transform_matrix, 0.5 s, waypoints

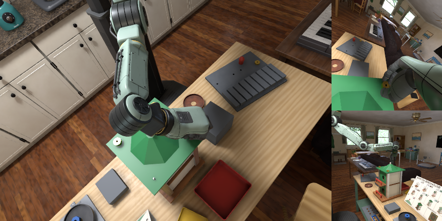R 599 -369 347, 0 1 -100, 60 80 0, 18, tips 18 37 149, 30 74 149, 8 75 150, -14 52 67. Base. Camera 770 -559 915, -43 31 -85, 78 60 -18
matrix: -0.801 0.598 -0.004 0.599 0.598 0.801 0.006 -0.369 0.007 0.003 -1.000 0.347; gripper: 0.018; thumb: 0.018 0.037 0.149; index: 0.030 0.074 0.149; middle: 0.008 0.075 0.150; ring: -0.014 0.052 0.067
base: 0.000 0.000 0.000

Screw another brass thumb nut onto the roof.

matrix: -0.801 0.599 -0.004 0.599 0.599 0.801 0.007 -0.370 0.007 0.003 -1.000 0.344; gripper: 0.003; thumb: 0.019 0.046 0.147; index: 0.030 0.071 0.149; middle: 0.008 0.069 0.147
